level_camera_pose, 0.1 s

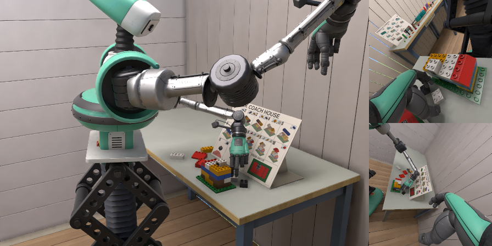R 361 140 946, 0 100 1, 7 -1 100, 77, tips 15 1 124, 24 93 125, 6 92 125, -10 40 66, -22 39 59. L 200 619 1331, 0 100 0, 14 0 99, 54, tips 15 -12 125, 24 -81 125, 6 -82 125, -10 -40 66, -21 -39 60. Base. Camera 1426, 0 30 96, 100 1 0
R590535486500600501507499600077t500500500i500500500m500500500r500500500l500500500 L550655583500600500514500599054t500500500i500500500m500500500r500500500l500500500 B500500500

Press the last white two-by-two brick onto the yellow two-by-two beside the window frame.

Ri500501500l501500499 L550660583500600500514500599034t500489500i500512500m500512500
